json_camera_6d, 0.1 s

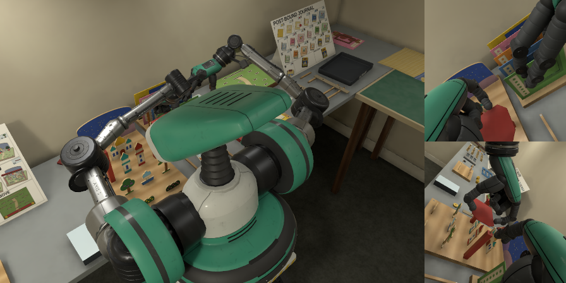R -46 -161 1243, -22 79 57, -86 11 -49, 96, tips 15 -12 123, 24 105 125, 7 106 125, -10 40 66, -22 39 59. L -140 -85 1192, 7 72 69, 66 48 -57, 34, tips 15 -13 111, 15 -80 112, 6 -45 63, -10 -43 56, -22 -42 51. Base. Camera 992, 0 -73 -68
{"right": {"position": [-0.046, -0.161, 1.243], "rotation": [0.451, 0.606, -0.655, -0.864, 0.113, -0.491], "gripper": 0.096, "thumb": [0.015, -0.012, 0.123], "index": [0.024, 0.105, 0.125], "middle": [0.007, 0.106, 0.125], "ring": [-0.010, 0.040, 0.066], "little": [-0.022, 0.039, 0.059]}, "left": {"position": [-0.140, -0.085, 1.192], "rotation": [0.746, -0.501, 0.439, 0.662, 0.484, -0.572], "gripper": 0.034, "thumb": [0.015, -0.013, 0.111], "index": [0.015, -0.080, 0.112], "middle": [0.006, -0.045, 0.063], "ring": [-0.010, -0.043, 0.056], "little": [-0.022, -0.042, 0.051]}, "base": [0.000, 0.000, 0.000]}

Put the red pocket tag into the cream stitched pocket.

{"right": {"position": [-0.045, -0.162, 1.243], "rotation": [0.451, 0.606, -0.655, -0.863, 0.111, -0.492], "gripper": 0.096, "thumb": [0.015, -0.012, 0.123], "index": [0.023, 0.106, 0.125], "middle": [0.007, 0.106, 0.125], "ring": [-0.010, 0.040, 0.066], "little": [-0.021, 0.039, 0.059]}, "left": {"position": [-0.139, -0.085, 1.193], "rotation": [0.746, -0.500, 0.441, 0.662, 0.484, -0.572], "gripper": 0.019, "thumb": [0.016, -0.022, 0.109], "index": [0.016, -0.072, 0.110], "middle": [0.006, -0.045, 0.063], "ring": [-0.010, -0.043, 0.056], "little": [-0.021, -0.041, 0.051]}, "base": [-0.002, -0.031, 0.000]}
